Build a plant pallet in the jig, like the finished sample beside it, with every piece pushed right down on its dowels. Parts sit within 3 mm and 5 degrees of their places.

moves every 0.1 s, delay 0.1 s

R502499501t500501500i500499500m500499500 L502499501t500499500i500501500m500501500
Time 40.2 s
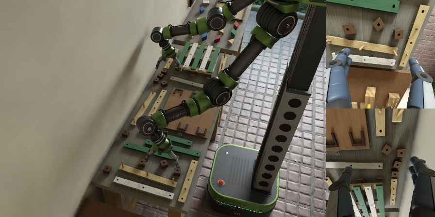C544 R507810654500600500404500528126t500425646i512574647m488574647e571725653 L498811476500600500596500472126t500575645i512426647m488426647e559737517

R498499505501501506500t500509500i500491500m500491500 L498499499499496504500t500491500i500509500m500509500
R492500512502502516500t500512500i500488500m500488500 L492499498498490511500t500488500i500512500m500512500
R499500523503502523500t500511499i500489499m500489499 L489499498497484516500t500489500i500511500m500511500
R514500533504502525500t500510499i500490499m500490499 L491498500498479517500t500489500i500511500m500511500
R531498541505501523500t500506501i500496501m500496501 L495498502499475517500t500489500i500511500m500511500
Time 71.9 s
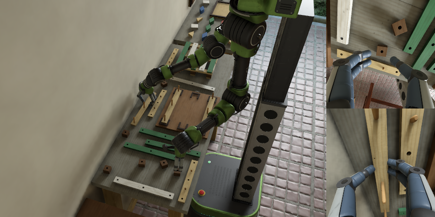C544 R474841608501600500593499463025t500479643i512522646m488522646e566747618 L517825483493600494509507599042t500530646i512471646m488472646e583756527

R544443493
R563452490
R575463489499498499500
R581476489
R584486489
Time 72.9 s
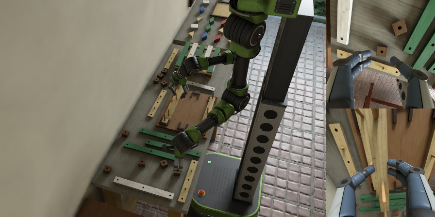C544 R524819602502600499594498467025t500479643i512522646m488522646e618756632 L517825484493600494509507599042t500530646i512471646m488472646e583756527

R539544502499498499500
R520537501
R509524500
hold
R501503500
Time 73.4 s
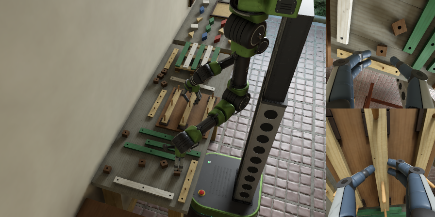C544 R540833603503600498595497469025t500479643i512522646m488522646e628753639 L517824484493600494509507599042t500530646i512471646m488472646e583756527

hold
hold
R501501501
R500503501501499499500
R500505501502499499500
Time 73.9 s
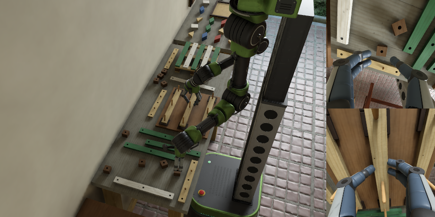C544 R540834603503600498595496469025t500479643i512522646m488522646e628754638 L517824484493600494509507599042t500530646i512471646m488472646e583756527

R500506501
R501507501502500500500
R501506499
R500504497
R500503497499500500500t500528487m500474489
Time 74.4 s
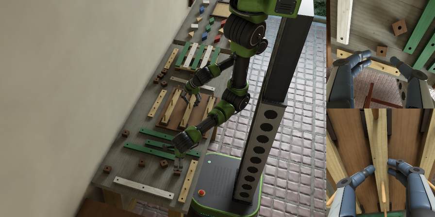C544 R540837603504600501595496469025t500479643i512522646m488522646e626754638 L517825484493600494509507599042t500530646i512471646m488472646e583756527

R500504498498500501500
R501504500497500501500
R501505502
hold
hold
